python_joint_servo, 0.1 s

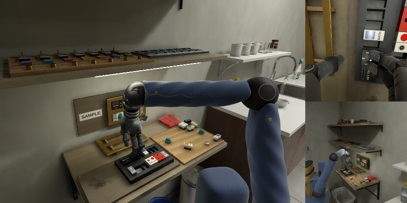R joints 155 4 -102 96 -71 58 -19, 513 200 74, 9 4 -100, -89 -45 -10, 51, tips 0 -38 177, 15 36 178, -15 36 178. Torso joints 186. Base. Camera -209 233 602, 91 -17 -38, -17 -98 2
arm.servo_j([2.703, 0.076, -1.776, 1.683, -1.232, 1.016, -0.338])
arm.gripper.move(0.051)
arm.move_thumb(0.000, -0.038, 0.177)
arm.move_index(0.015, 0.036, 0.178)
arm.move_middle(-0.015, 0.036, 0.178)
torso.move(0.186)
base.move(0.000, 0.000, 0.000)

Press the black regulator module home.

arm.servo_j([2.689, 0.086, -1.761, 1.710, -1.225, 0.996, -0.312])
arm.move_thumb(0.000, -0.037, 0.177)
